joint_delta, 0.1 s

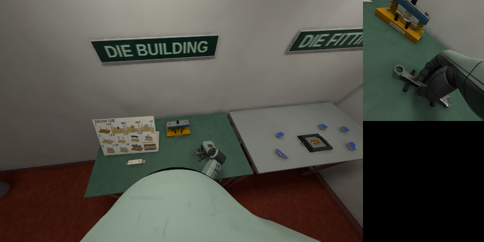R joints 43 -4 100 27 -67 -45, 476 -224 25, 4 0 -100, 100 -2 4, 12, tips 19 39 148, 31 69 150, 8 71 150, -13 50 70. Torso joints 795. Base. Head -6 52. Camera 105 -8 918, 61 -6 -79, -10 -99 0

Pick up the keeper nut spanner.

R495494548507457497488t502518494i498491496m500493497r500501498 B500500500
